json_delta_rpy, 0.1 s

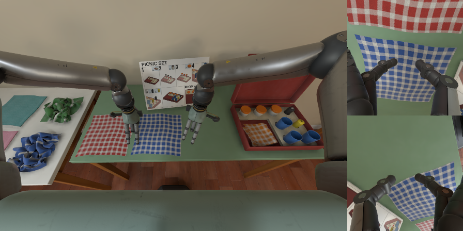R 469 -112 106, 1 0 -100, -91 42 -1, 36, tips 0 -28 145, 23 102 129, 0 26 146, -23 102 129. L 476 202 78, -1 0 -100, 100 0 -1, 33, tips 0 29 144, 23 -99 133, 0 -22 146, -23 -100 132. Base. Head 0 54. Camera 128 0 668, 58 0 -81, 0 -100 0

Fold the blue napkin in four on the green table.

{"right": {"position": {"x": 0.5, "y": 10.8, "z": -4.2}, "rotation": {"roll": -0.1, "pitch": -0.2, "yaw": 2.7}}, "left": {"position": {"x": 0.4, "y": -0.9, "z": -1.3}, "grip": 0.28, "index": {"index_x": 0.0, "index_y": -1.1, "index_z": -1.5}}}
